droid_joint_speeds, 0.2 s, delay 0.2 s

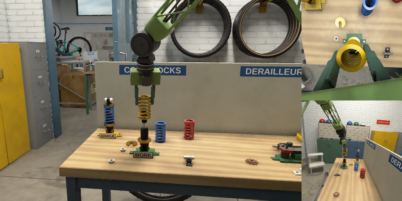R joints -16 26 105 -17 40 62, 803 166 214, 21 -14 -97, -55 -83 0, 50. Torso joints 559. Base. Camera 86 773 429, 73 -65 -21, -67 -75 0

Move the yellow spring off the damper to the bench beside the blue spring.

[0.00, -0.05, -0.08, 0.04, 0.13, -0.05, 0.61, 0.000, 0.000, 0.000, 0.00]
